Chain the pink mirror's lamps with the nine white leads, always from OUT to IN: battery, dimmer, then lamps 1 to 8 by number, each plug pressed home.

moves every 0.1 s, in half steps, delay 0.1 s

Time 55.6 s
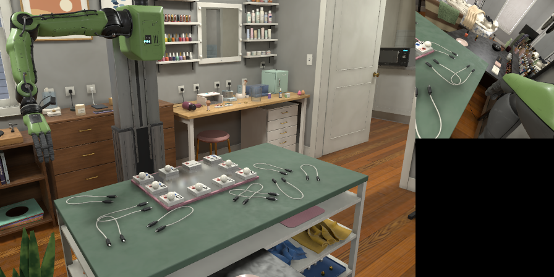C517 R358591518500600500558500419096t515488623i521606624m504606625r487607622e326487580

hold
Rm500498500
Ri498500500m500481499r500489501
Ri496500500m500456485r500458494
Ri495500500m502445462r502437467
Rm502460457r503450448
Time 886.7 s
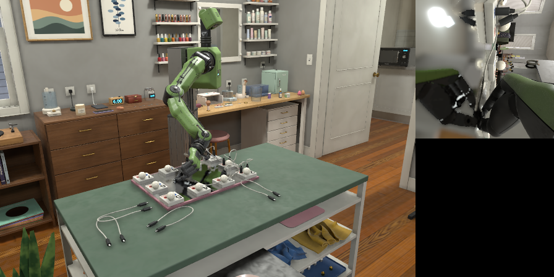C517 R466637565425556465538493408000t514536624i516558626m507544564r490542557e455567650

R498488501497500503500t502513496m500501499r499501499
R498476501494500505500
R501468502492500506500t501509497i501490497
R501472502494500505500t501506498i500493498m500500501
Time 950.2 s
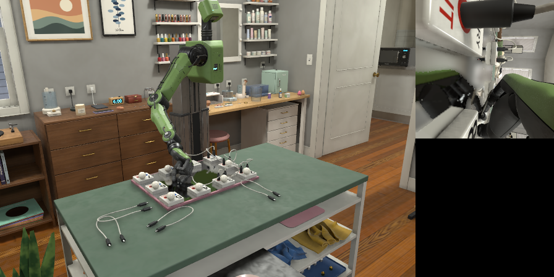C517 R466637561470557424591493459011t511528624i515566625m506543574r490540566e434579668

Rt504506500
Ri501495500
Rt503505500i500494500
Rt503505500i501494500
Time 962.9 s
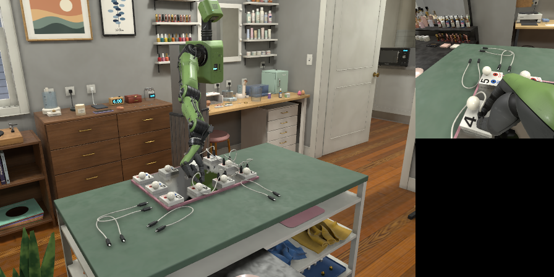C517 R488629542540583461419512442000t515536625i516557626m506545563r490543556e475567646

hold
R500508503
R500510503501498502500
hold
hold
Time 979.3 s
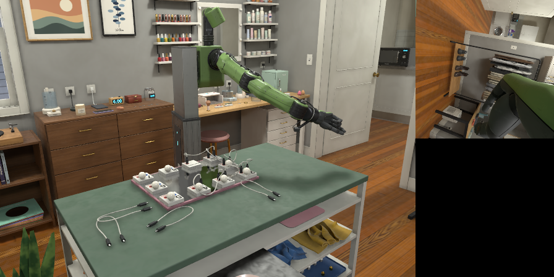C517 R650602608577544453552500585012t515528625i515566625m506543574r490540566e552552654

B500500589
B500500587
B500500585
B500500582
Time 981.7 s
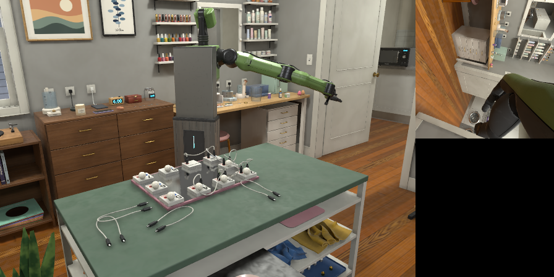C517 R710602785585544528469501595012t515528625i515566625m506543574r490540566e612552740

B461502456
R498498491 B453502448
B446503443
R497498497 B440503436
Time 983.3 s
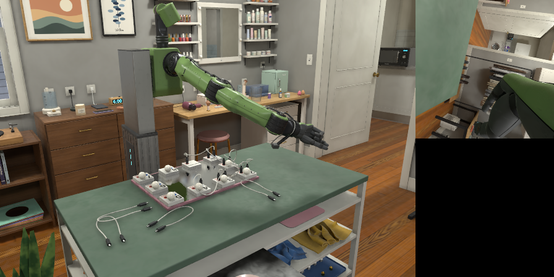C517 R605602550582544462542500591012t515528625i515566625m506543574r490540566e503552586

R505500506 B462502460
B471502470
R505500506 B480501480
B490501490
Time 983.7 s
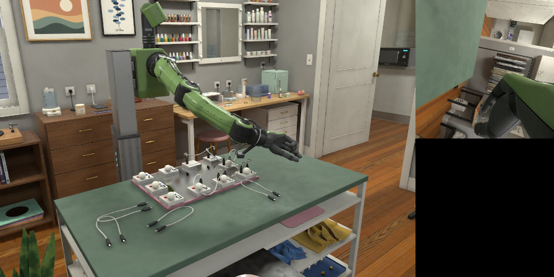C517 R572602523576544453552500585012t515528625i515566625m506543574r490540566e476552571

R508500506
hold
hold
hold
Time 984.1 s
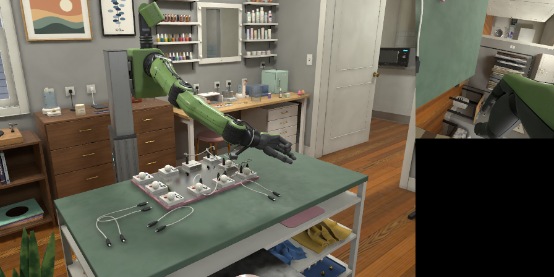C517 R569602521576544452553500584012t515528625i515566625m506543574r490540566e472552569

hold
hold
hold
hold
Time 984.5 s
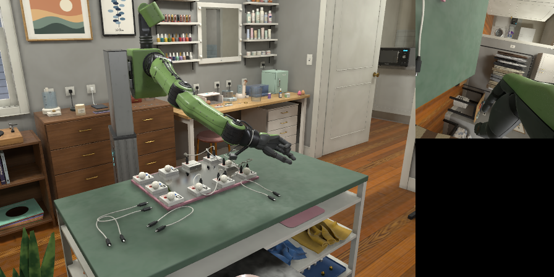C517 R568602520576544452554500584012t515528625i515566625m506543574r490540566e472552569

hold
R480528504508502509500 B500500500
R461558509515504518500
R451578512519506520500
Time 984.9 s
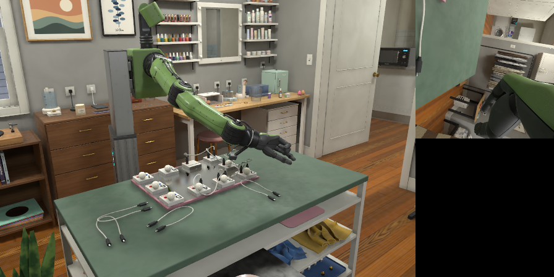C517 R567604520574547452554500584012t515528625i515566625m506543574r490540566e471552569

R453580513518510516500
R459576513516512513500
R465568514513512510500
R476550512509510508500
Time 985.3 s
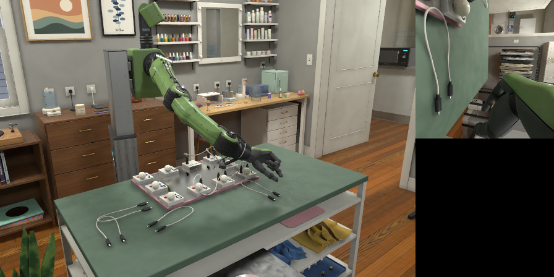C517 R557621523565561454560496580012t515528625i515566625m506543574r490540566e467557568

R484532508507508505500
R493514504
hold
hold
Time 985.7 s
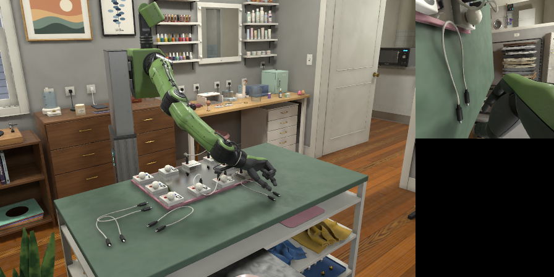C517 R553628524560566454564494576012t515528625i515566625m506543574r490540566e465560569

hold
R498498501
R498504501
R495534504498506494500
R492564506494512489500
R495566507494514489500
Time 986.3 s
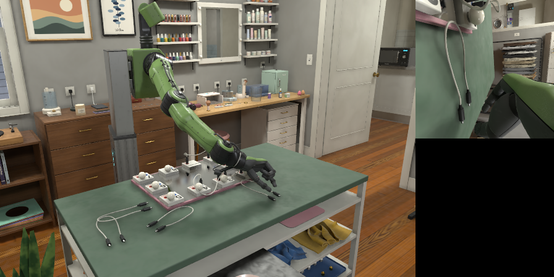C517 R553631525560564453565494576012t515528625i515566625m506543574r490540566e464562570

R500546503495512494500
R501522502
Rt501500500
R498504501500500500500
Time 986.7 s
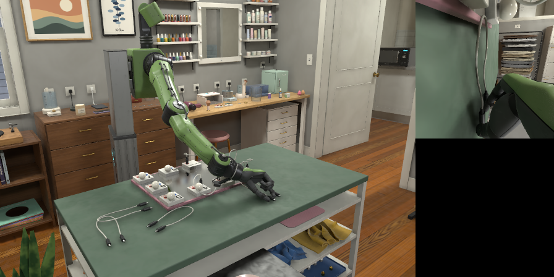C517 R552640525560559446571493570012t512528624i515566625m506543574r490540566e464572574

Rt504505500i500497501
Rt504506500i500497500
Rt503506500i500495500
Rt503507500i500493500
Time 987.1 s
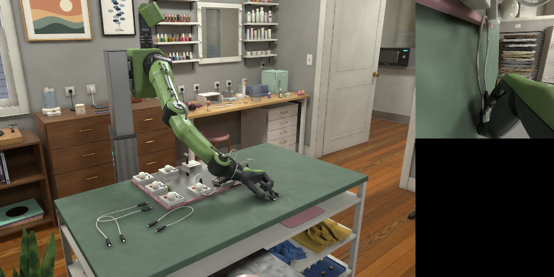C517 R552640525560559446571493570008t512531625i515565626m506543574r490540566e464572574

Rt503506500
Rt503506500i501493500
Rt502506500i501491499
Rt502503500
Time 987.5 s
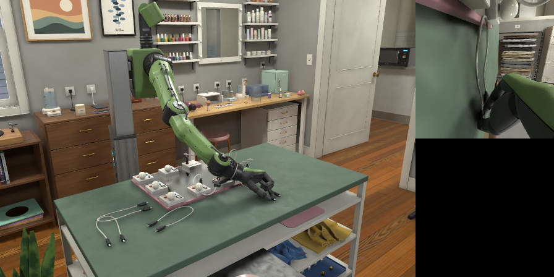C517 R552640525560559446570493571001t513536625i515561627m506544574r490540566e464572574

Rt503506498i502491497m500500499r500500499
Rt503511496i502487495m500500497r500500497
Rt504515494i503484493
Rt503514495i503484494m500500497r500500497
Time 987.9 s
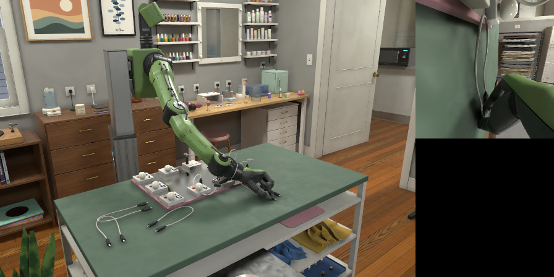C517 R553640526560559446570493571000t513537625i516559626m506544572r490540564e465572574

R496504498i503483494m500500497r500500497
Rm500500497
Rm500500497r500500497
hold
Rm500500497r500501497
hold
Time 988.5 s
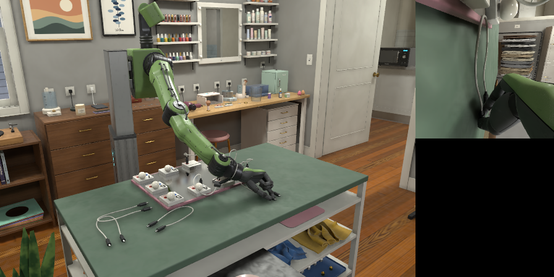C517 R553640526560559446570493571000t513538624i516559626m506544568r490540559e465572575

Rm500500497r500501498
hold
Rm500501497r500501499
R496496498501498502500
R496486498503496503500
R499472498504492505500
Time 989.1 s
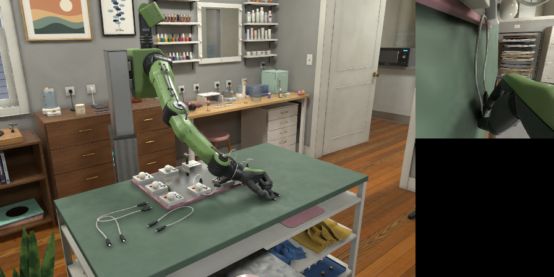C517 R552640525560559446570493571000t513537624i516558626m506545563r490542556e464572574

R500464500505490503500t502510497i502489497r500501499
R498468501505492503500t502507498i501492498m500500501r500501500
R499478498m500499502r500500501
R500490500501498502500r500499502
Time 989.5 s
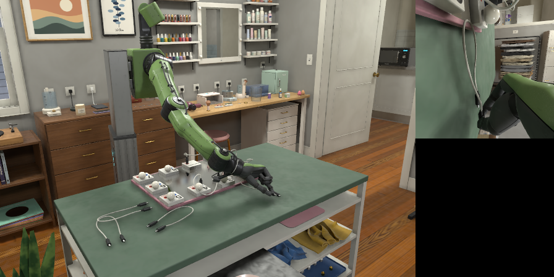C517 R552634525561563452566492574000t514537624i516558626m506545563r490543556e464566571

Rt501508498m500499502
hold
hold
hold
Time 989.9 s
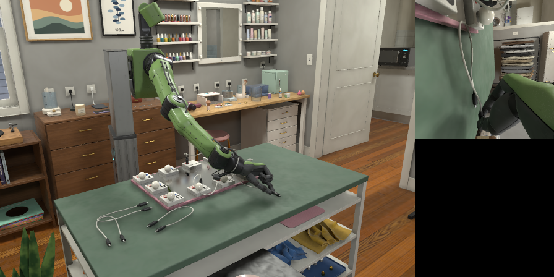C517 R552633525561563453566492575000t513536625i516558626m506544565r490542558e464565571

hold
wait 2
R501490502502498499500
R504480499502496499500
R507468496502494499500
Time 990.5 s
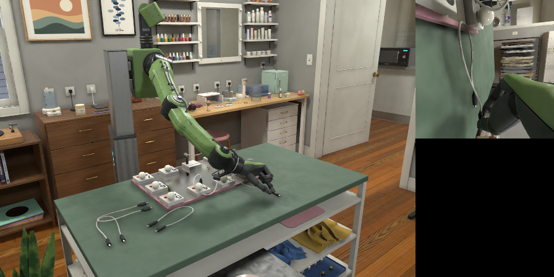C517 R552633525562563454565491575000t513536625i516558626m506544565r490542558e464565571

R507460496503492497500
R512448495505490496500
R512438495505488496500
R516426494503486497500
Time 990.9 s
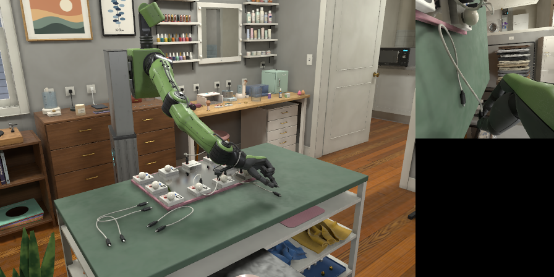C517 R554625525565563458561489579000t513536625i516558626m506544565r490542558e466561570

R517416496502484496500
R520404499503484495500
R520398499505484496500
R523392502503486495500
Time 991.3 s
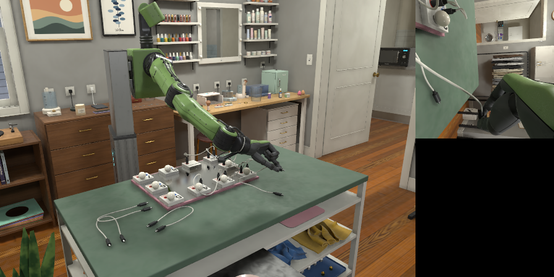C517 R558608524571562467552485584000t513536625i516558626m506544565r490542558e470553568

R524392504502486493500
R524392504501490492500
R524394504501492492500
R525394505501494489500
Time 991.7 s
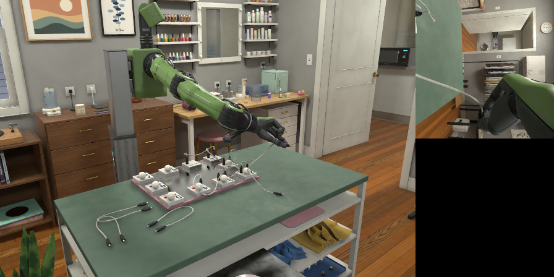C517 R563586524576559475543482588000t513536625i516558626m506544565r490542558e475543568

R525394505501496486500
R525392505503498482500
R524396504503500479500
R521402503505500478500
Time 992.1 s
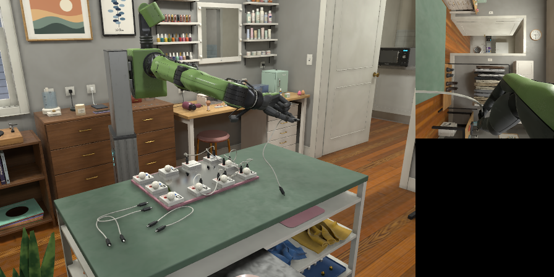C517 R568564525582552478538477590000t513536625i516558626m506544565r490542558e478534568

R518406503506502479500
R517416502510504481500
R517426502514506483500
R518438503518508485500t501509497r500500501
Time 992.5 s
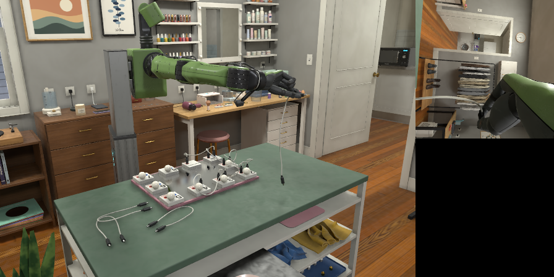C517 R573544526589541479535468588000t513536625i516558626m506544565r490542558e479529569

R520446502523508486500
R521458503525510490500
R525468505528510493500
R528478508532510494500t502508498
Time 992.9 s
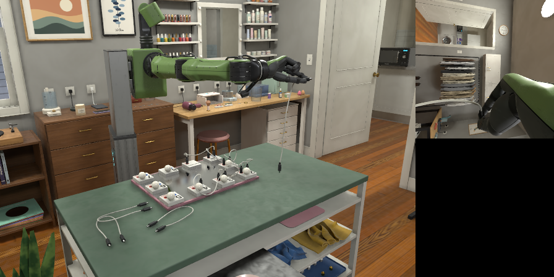C517 R577533526591536480537452579000t513536624i516558626m506544565r490542559e479527569

R529484510534510498500
R530492511536510499500
R530496511537510501500
R530496511537510501500
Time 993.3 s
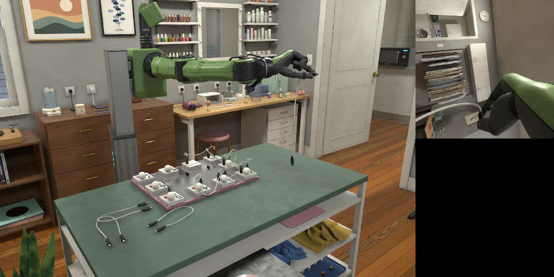C517 R583529528590539482541434563000t513536625i516558626m506544565r490542559e479529569

R530496511537512501500
R529496513538510499500
R529498513538510499500
R529496513537510498500
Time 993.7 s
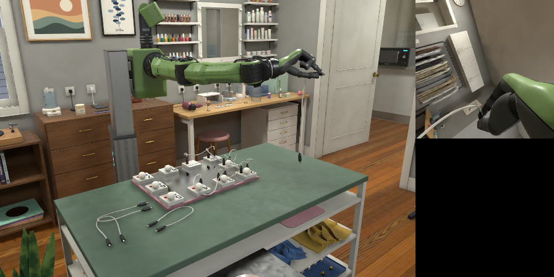C517 R589529530589543487545420540000t513536625i516558626m506544565r490542559e479531569

R527498514537510498500
R524498514537510498500
R524496514537510498500
R523496515537510498500
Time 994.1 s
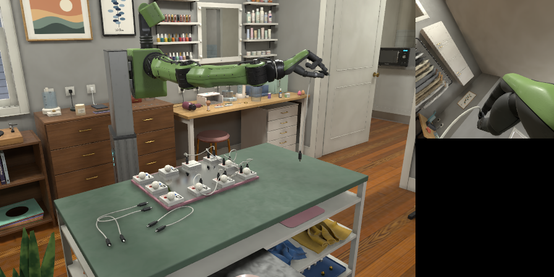C517 R594529533589545492546412514000t513536625i516558626m506544565r490542559e480534569

R521498516539510497500
R520498515539510497500
R518498516537508495500
R517498517537508495500
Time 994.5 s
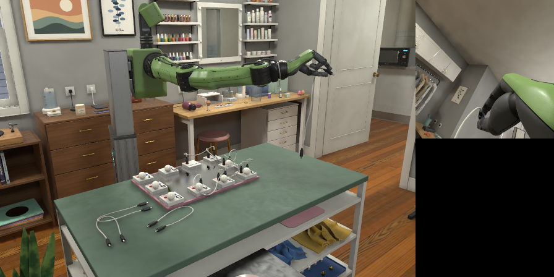C517 R599528536589545499544411486000t513536625i516558626m506544565r490542559e481536570

R517498517537510495500
R515496518537510495500
R514498520537508495500
R512498518536508493500
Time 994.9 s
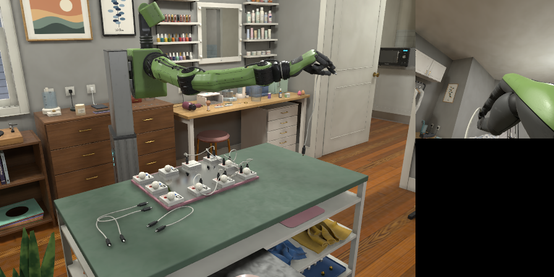C517 R603528540591541505539417460000t513536625i516558626m506544565r490542559e482540571

R512498518536508493500
R510498518538510492500
R508498519538510492500
R507498521538508492500
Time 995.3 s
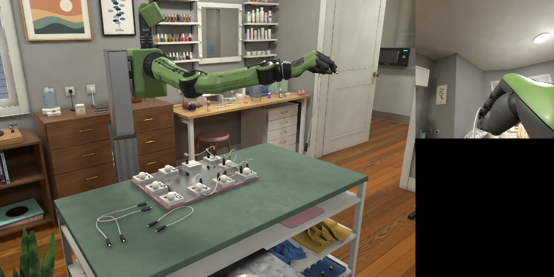C517 R605527543593535509532429437000t513536625i516558626m506544565r490542559e483543572

R507498521536508493500
R507498521538508492500
R507498521538508492500
R504500520538508492500
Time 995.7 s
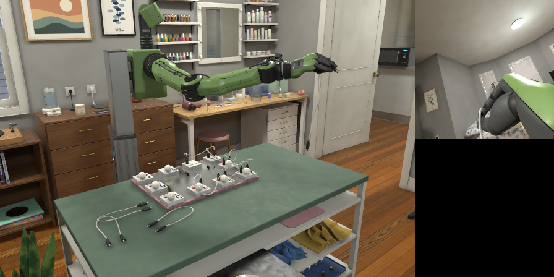C517 R607527548596526511524447419000t513536625i516558626m506544565r490542559e485546573

R502500522538508492500
R502500522536508491500
R501500520536508491500
R499500521536508491500e510508512
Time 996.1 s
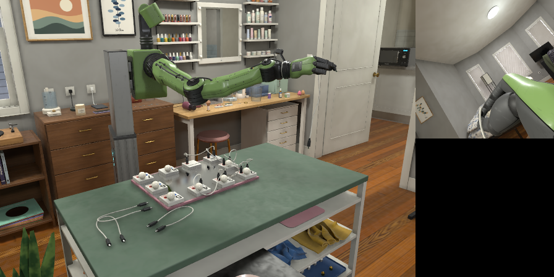C517 R607526552598516511516469406000t513536625i516558626m506544565r490542559e487550576

R498500523536508491500
R497500521534508490500
R495502519529508491500
R496500517526508494500
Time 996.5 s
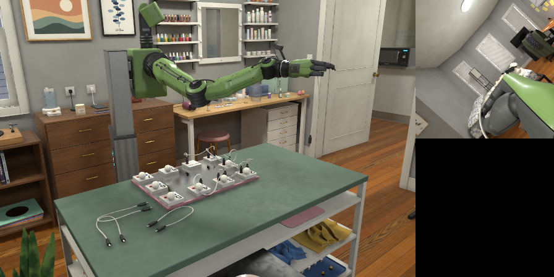C517 R607526556599507508509493401000t513536625i516558626m506544565r490542559e489552578

R496502514523506494500
R497500513519504495500
R498500510515504496500
R498500507512504495500
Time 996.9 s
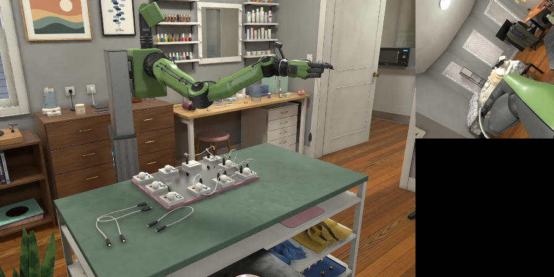C517 R607526558600500504504509400000t513536625i516558626m506544565r490542559e491554580

R498500507509502498500
hold
hold
R500498500500500500500
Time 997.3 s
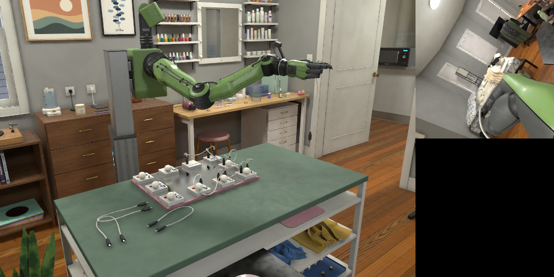C517 R606526560600498502502515401000t513536625i516558626m506544565r490542559e492555581

hold
R500500500
hold
hold
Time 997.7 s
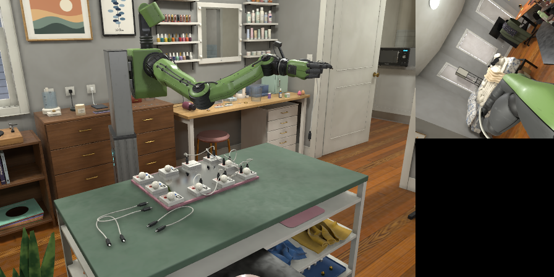C517 R606526560600498502502515401000t513536625i516558626m506544565r490542559e492555581

hold
B496500497
B486500489
B471501476
